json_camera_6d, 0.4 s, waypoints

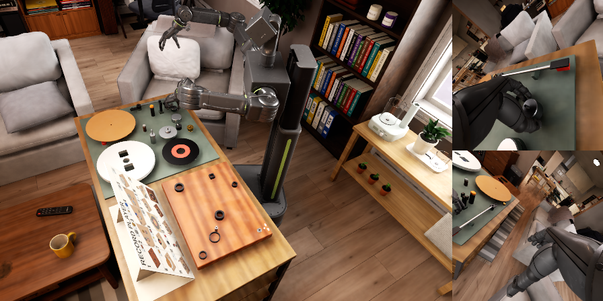R -316 -582 1680, -6 69 72, -92 24 -30, 81, tips 13 -10 103, 18 89 104, 3 90 105, -11 90 102, -24 88 86. L -292 -233 1632, -6 68 73, 96 25 -15, 44, tips 13 -11 104, 19 -68 106, 5 -68 105, -8 -34 56, -18 -33 50. Base. Camera 1067, 6 -69 -73
{"right": {"position": [-0.316, -0.582, 1.680], "rotation": [0.382, 0.686, -0.620, -0.922, 0.238, -0.304], "gripper": 0.081, "thumb": [0.013, -0.010, 0.103], "index": [0.018, 0.089, 0.104], "middle": [0.003, 0.090, 0.105], "ring": [-0.011, 0.090, 0.102], "little": [-0.024, 0.088, 0.086]}, "left": {"position": [-0.292, -0.233, 1.632], "rotation": [0.279, -0.688, 0.670, 0.958, 0.247, -0.146], "gripper": 0.044, "thumb": [0.013, -0.011, 0.104], "index": [0.019, -0.068, 0.106], "middle": [0.005, -0.068, 0.105], "ring": [-0.008, -0.034, 0.056], "little": [-0.018, -0.033, 0.050]}, "base": [0.000, 0.000, 0.000]}

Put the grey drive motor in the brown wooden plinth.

{"right": {"position": [-0.317, -0.582, 1.680], "rotation": [0.382, 0.686, -0.620, -0.922, 0.239, -0.304], "gripper": 0.081, "thumb": [0.013, -0.010, 0.103], "index": [0.018, 0.089, 0.104], "middle": [0.003, 0.090, 0.105], "ring": [-0.011, 0.090, 0.102], "little": [-0.024, 0.088, 0.086]}, "left": {"position": [-0.292, -0.233, 1.632], "rotation": [0.280, -0.688, 0.670, 0.958, 0.247, -0.146], "gripper": 0.015, "thumb": [0.013, -0.022, 0.104], "index": [0.020, -0.059, 0.105], "middle": [0.005, -0.059, 0.104], "ring": [-0.009, -0.034, 0.055], "little": [-0.018, -0.033, 0.049]}, "base": [0.000, 0.000, 0.000]}
